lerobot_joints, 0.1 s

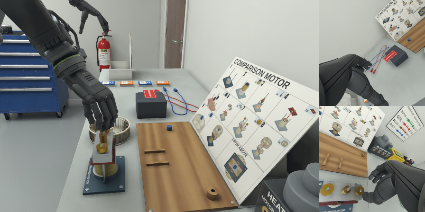R joints 138 20 -130 128 85 -72 129, 437 -100 1028, 0 0 -100, 85 -52 -1, 31, tips 13 17 104, 18 61 105, 3 61 105, -11 61 102, -23 64 92. L joints 43 115 -21 118 107 -67 19, 383 420 1169, 0 0 -100, -100 0 0, 81, tips 13 10 103, 18 -89 104, 3 -90 105, -11 -90 102, -24 -88 86. Torso joints 705. Base. Camera 487 -562 1266, 16 90 -40, 99 -16 4
{"right_j1.pos": 137.8, "right_j2.pos": 20.1, "right_j3.pos": -129.8, "right_j4.pos": 127.7, "right_j5.pos": 85.1, "right_j6.pos": -71.6, "right_j7.pos": 129.4, "right_grip.pos": 39, "right_thumb_x.pos": 12.6, "right_thumb_y.pos": 17.5, "right_thumb_z.pos": 104.3, "right_index_x.pos": 17.8, "right_index_y.pos": 61.2, "right_index_z.pos": 105.0, "right_middle_x.pos": 2.8, "right_middle_y.pos": 61.3, "right_middle_z.pos": 104.8, "right_ring_x.pos": -10.7, "right_ring_y.pos": 61.0, "right_ring_z.pos": 101.7, "right_little_x.pos": -22.9, "right_little_y.pos": 63.5, "right_little_z.pos": 92.2, "left_j1.pos": 43.0, "left_j2.pos": 114.8, "left_j3.pos": -20.5, "left_j4.pos": 118.0, "left_j5.pos": 106.9, "left_j6.pos": -67.1, "left_j7.pos": 18.8, "left_grip.pos": 100, "left_thumb_x.pos": 12.6, "left_thumb_y.pos": 10.4, "left_thumb_z.pos": 103.3, "left_index_x.pos": 17.7, "left_index_y.pos": -89.1, "left_index_z.pos": 104.2, "left_middle_x.pos": 3.3, "left_middle_y.pos": -89.6, "left_middle_z.pos": 105.2, "left_ring_x.pos": -10.6, "left_ring_y.pos": -90.1, "left_ring_z.pos": 102.1, "left_little_x.pos": -23.7, "left_little_y.pos": -87.9, "left_little_z.pos": 85.7, "t1.pos": 705.0, "forward.pos": 0.0, "left.pos": 0.0, "turn_left.pos": 0.0}

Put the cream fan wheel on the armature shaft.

{"right_j1.pos": 138.3, "right_j2.pos": 18.6, "right_j3.pos": -125.0, "right_j4.pos": 125.6, "right_j5.pos": 85.3, "right_j6.pos": -69.1, "right_j7.pos": 120.0, "right_grip.pos": 39, "right_thumb_x.pos": 12.4, "right_thumb_y.pos": 17.6, "right_thumb_z.pos": 104.3, "right_index_x.pos": 18.5, "right_index_y.pos": 60.9, "right_index_z.pos": 105.0, "right_middle_x.pos": 2.9, "right_middle_y.pos": 61.2, "right_middle_z.pos": 104.8, "right_ring_x.pos": -10.7, "right_ring_y.pos": 60.9, "right_ring_z.pos": 101.6, "right_little_x.pos": -22.8, "right_little_y.pos": 63.0, "right_little_z.pos": 92.1, "left_j1.pos": 42.8, "left_j2.pos": 114.7, "left_j3.pos": -20.4, "left_j4.pos": 117.8, "left_j5.pos": 106.8, "left_j6.pos": -67.1, "left_j7.pos": 18.7, "left_grip.pos": 100, "left_thumb_x.pos": 12.6, "left_thumb_y.pos": 10.4, "left_thumb_z.pos": 103.3, "left_index_x.pos": 17.7, "left_index_y.pos": -89.1, "left_index_z.pos": 104.2, "left_middle_x.pos": 3.3, "left_middle_y.pos": -89.6, "left_middle_z.pos": 105.2, "left_ring_x.pos": -10.6, "left_ring_y.pos": -90.1, "left_ring_z.pos": 102.1, "left_little_x.pos": -23.7, "left_little_y.pos": -87.9, "left_little_z.pos": 85.7, "t1.pos": 704.9, "forward.pos": -0.2, "left.pos": 0.0, "turn_left.pos": 0.0}
